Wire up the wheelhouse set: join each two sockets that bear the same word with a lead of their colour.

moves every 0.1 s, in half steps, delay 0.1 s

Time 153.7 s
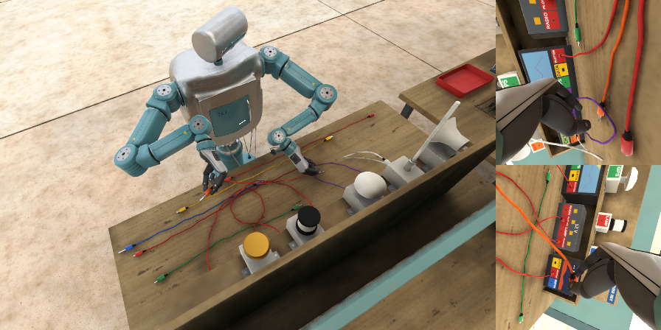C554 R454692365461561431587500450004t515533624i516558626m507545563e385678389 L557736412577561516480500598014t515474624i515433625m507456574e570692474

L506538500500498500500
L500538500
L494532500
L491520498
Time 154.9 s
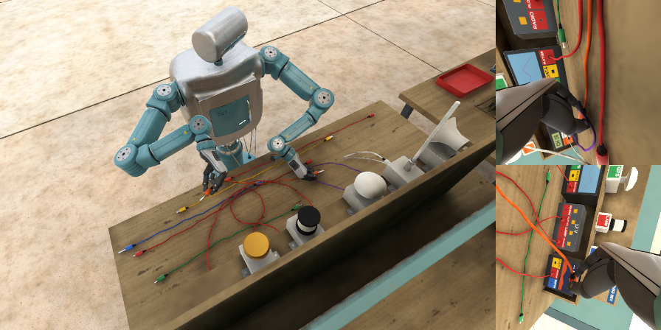C554 R454692365461561431587500450004t515533624i516558626m507545563e385678389 L557745412577561517479500598010t515471625i515435626m507456574e568696473

Lt501493499i501508499
Li501509499
Lt501494500i501509499
Lt501498499i501505498
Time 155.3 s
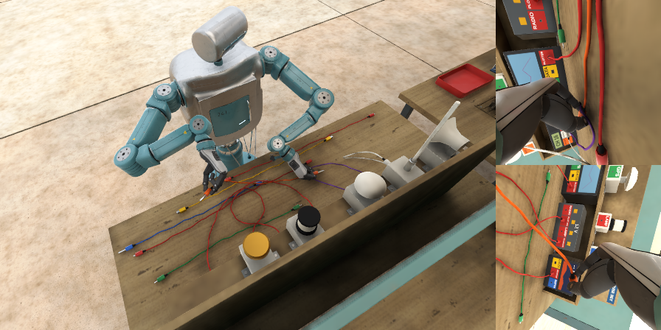C554 R454692365461561431587500450004t515533624i516558626m507545563e385678389 L557745412577561517479500598004t515467625i515439627m507456574e568696473

Lt501490497i502512496m500500498
Lt502483495i503519494m500500497
Lt502482494i503520493m500500497
Lm500500497
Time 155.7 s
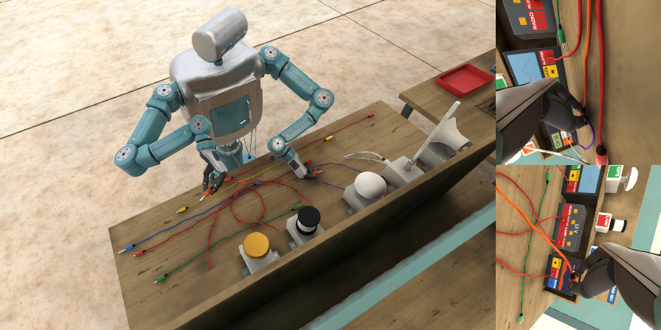C554 R454692365461561431587500450004t515533624i516558626m507545563e385678389 L557745412577561517479500598002t515465625i515441626m507456572e568696473

Lm500500497
Lm500500497
Lm500500497
L501500502
R505500503 L502492501m500500497
R512500507 L506480505
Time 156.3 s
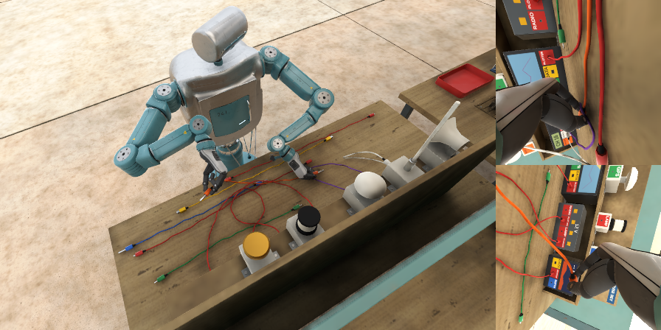C554 R454692365461561431587500450004t515533624i516558626m507545563e385678389 L557745412577561517479500598002t515465624i515441626m507456567e568696473

R520500511 L511460507
R527500515 L517444514m500500497
R532498518 L518434520
R534498517 L521432527
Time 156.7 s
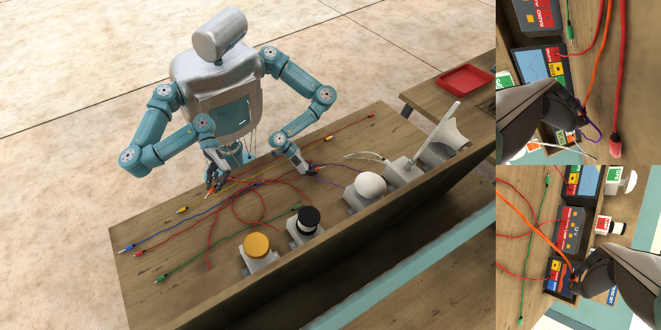C554 R459692367461561431587500450004t515533624i516558626m507545563e392679387 L559736414577562517479500598002t515465625i516441626m507456564e573691476

R532500516 L522428533500500500500e531458528
R530502516 L524428539e531456533
R528500517 L522430539
R527500515e532486497 L520436538
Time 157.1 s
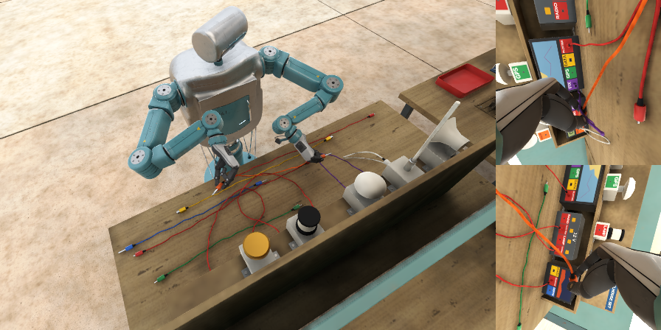C554 R465692371461561431587500450004t515533624i516558626m507545563e401679386 L564721421577562516480500598002t515465624i516441626m507456563e579682483

R522500510e522480496 L513452530
R514500506e514482498 L510468518
R505500503e504490499 L504484507
L501494502
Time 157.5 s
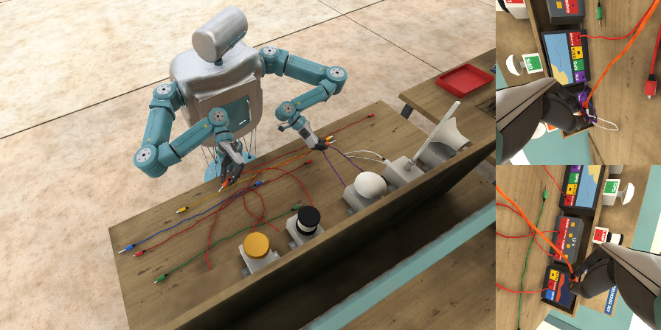C554 R469692373461561431587500450004t515533624i516558626m507545563e404675386 L567712427577562516479500598002t515465624i516441626m507456563e582679487

hold
hold
hold
L505500503501500496500
L512502507503500489500
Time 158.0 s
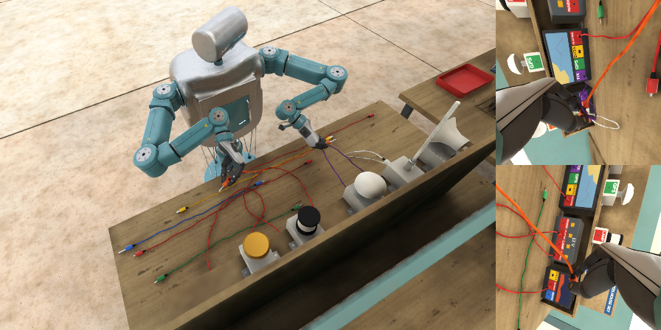C554 R469692373461561431587500450004t515533624i516558626m507545563e404675386 L567712427577561516479500598002t515465624i516441626m507456563e582679487

L524502512504500480500
L534502517505500474500
L541504519505500469500e508484512
L543506518507500467500e506468507
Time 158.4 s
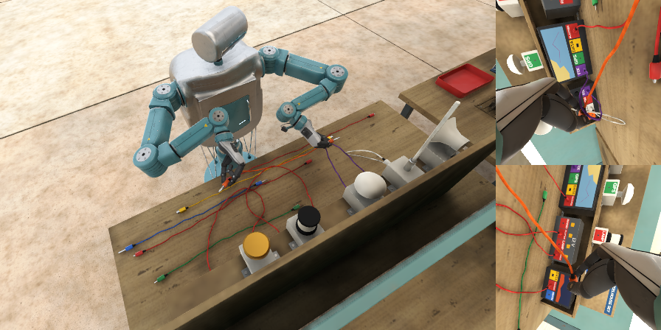C554 R469692373461561431587500450004t515533624i516558626m507545563e404675386 L573712430586548518479500598002t515465624i516441626m507456563e583677489

L542504517507500467500e501458498
L539504518506500471500e498456494
L529504514506500477500e498462492
L519502509504500484500e495472489
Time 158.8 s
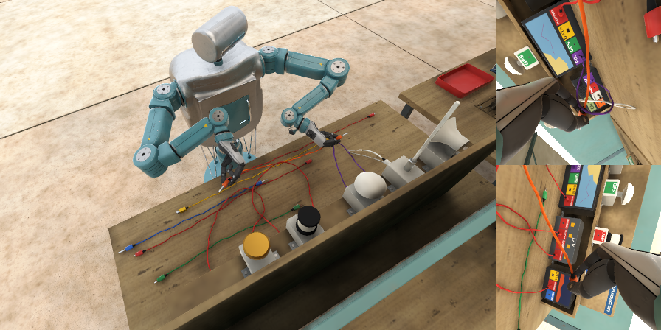C554 R469692373461561431587500450004t515533624i516558626m507545563e404675386 L582712434594526520479500598002t515465624i516441626m507456563e583669489

L509500503
L504500501
hold
hold
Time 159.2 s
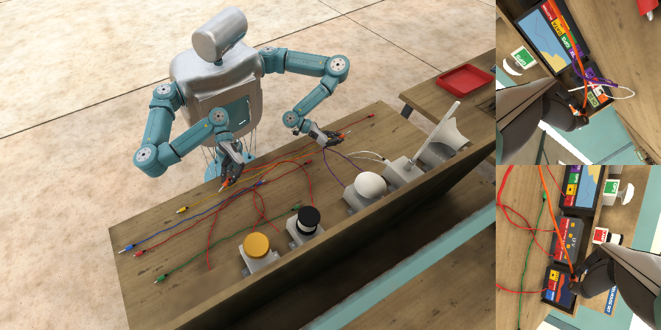C554 R469692373461561431587500450004t515533624i516558626m507545563e404675386 L584712434596521520479500598002t515465624i516441626m507456563e583667488

hold
hold
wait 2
B501505500
B502514500
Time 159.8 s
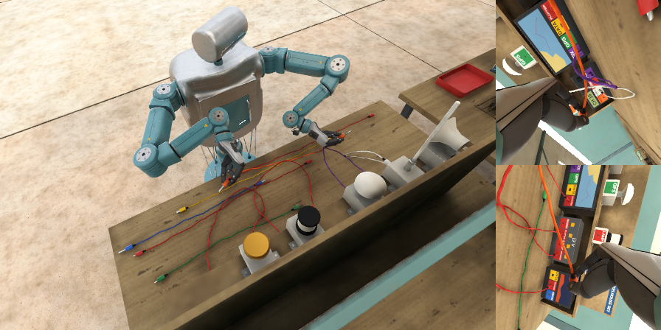C554 R469692373461561431587500450004t515533624i516558626m507545563e405675386 L584712434596521520479500598002t515465624i516441626m507456563e583667488

B504525500
R505500503 B505535500
B507544501
B508551501
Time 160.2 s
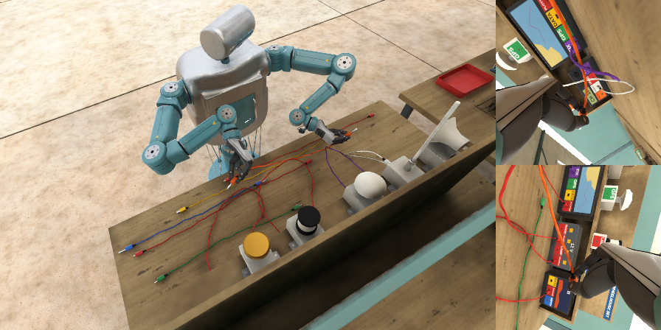C554 R481692377461561431587500450004t515533624i516558626m507545563e418675391 L595712438596521520479500598002t515465624i516441626m507456563e597667493

B509557500
B509561500
B510564500
B510566501
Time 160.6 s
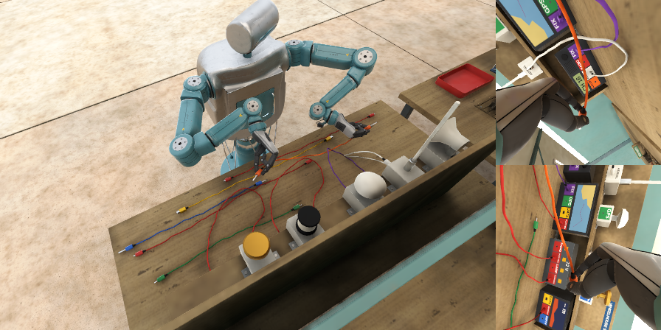C554 R506692385461561431587500451004t515533624i516558626m507545563e444675399 L620712447595522520479500598002t515465624i516441626m507456563e622667502

B510567501
B510565500
B509561500
B508556501
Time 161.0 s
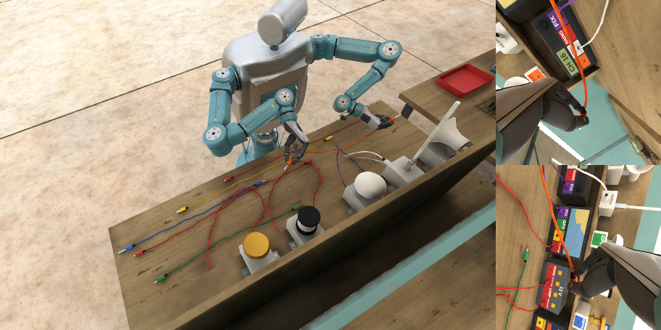C554 R534692395461561431587500451004t515533624i516558626m507545563e471675409 L648712457595522520479500598002t515465624i516441626m507456563e649667512

B508550501
B507543500
B505535500
B504525500
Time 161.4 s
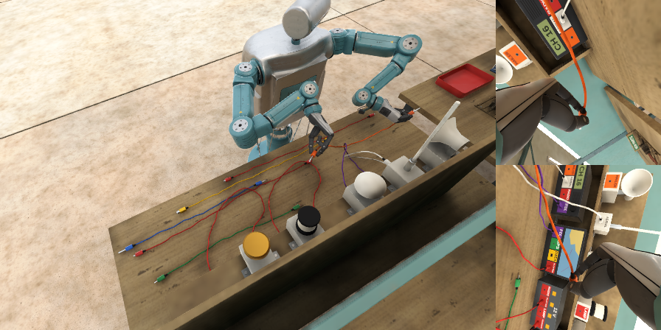C554 R554692402461561431587500451004t515533624i516558626m507545563e490675416 L668712464595522521479500598002t515465624i516441626m507456563e668667519

B502515500
hold
hold
hold
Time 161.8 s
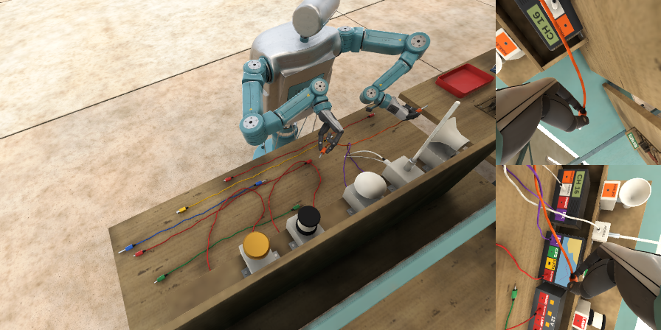C554 R559692404461561431587500451004t515533624i516558626m507545563e494675417 L673712466595522521479500598002t515465624i516441626m507456563e672667520

hold
hold
hold
hold
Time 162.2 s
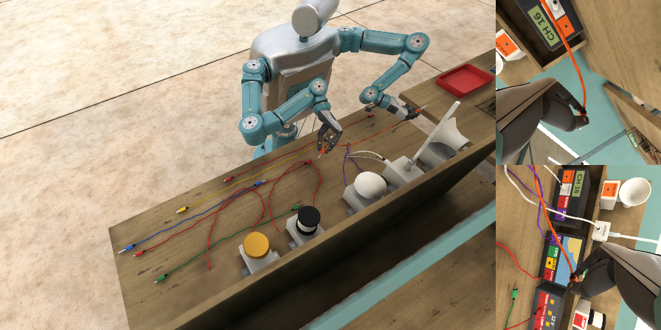C554 R559692404461561431587500451004t515533624i516558626m507545563e494675417 L673712466595522521479500598002t515465624i516441626m507456563e672667520

R511498507500496500500e506486498 L493498498501504504500
R524496518502492499500e514470498 L484496496502510508500
R544490535502484499500e529452500 L472492490504520513500
R558488547504478499500e540440503 L464488484505526517500
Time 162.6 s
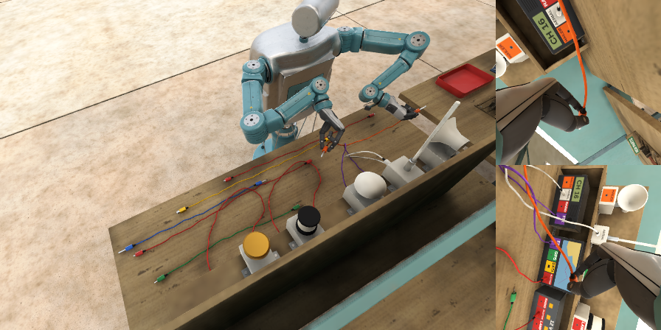C554 R564691408466562429590500456004t515533624i516558626m507545563e497669417 L670711465595526514486497599002t515465624i516441626m507456563e672666522

R555490544504480501500e537444504 L467490481505524517500
R545492532504484501500t500509498i501491497e531458505 L477492480503520516500
R538492528504486499500t500508498e525472505 L483492478503518516500
R536494529502486499500 L483494478505516515500
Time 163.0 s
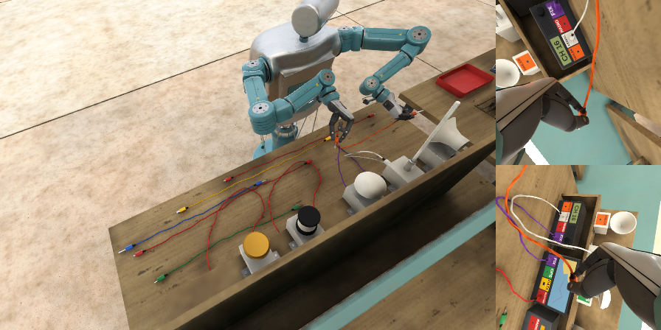C554 R575689416475564427595501468004t515533624i516558626m507545563e504660418 L664710460593538500503494600002t515465624i516441626m507456563e673662525

R538494528502486499500 L483492478504516513500
R538494528504486499500 L482494480504516513500
R538492528504486499500 L482494482505518515500
R538492528502486499500 L482492482505518515500
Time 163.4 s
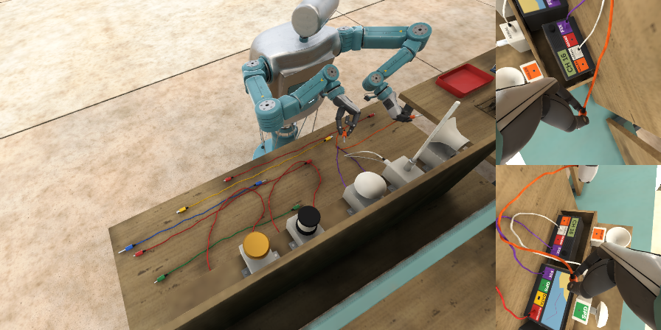C554 R583688422482565426598501478004t515533624i516558626m507545563e510659419 L660709455588547490515492598002t515465624i516441626m507456563e674660529

R538494528502486499500 L481492485505516515500
R538494528502486499500 L479492485506516515500
R536494529502486499500 L479494485506516515500
R536492529502486499500 L480494487505516515500
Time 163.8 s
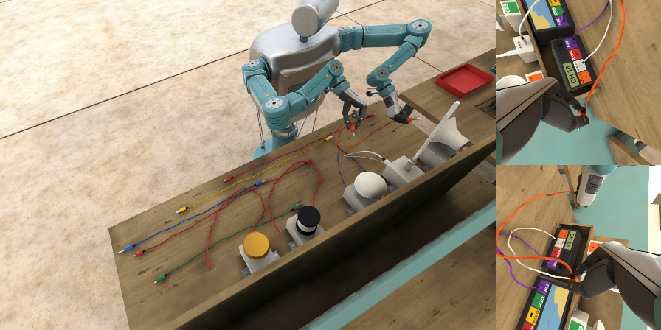C554 R591687428490566426599502488004t515533624i516558626m507545563e517659420 L655708452580557482528490595002t515465624i516441626m507456563e675659531

R538492528502486501500 L480494489506516515500
R538492528502488501500 L478492490506516515500
R538494528504488499500e526490511 L476492490506516515500
R538494528504486499500 L477494492506516515500
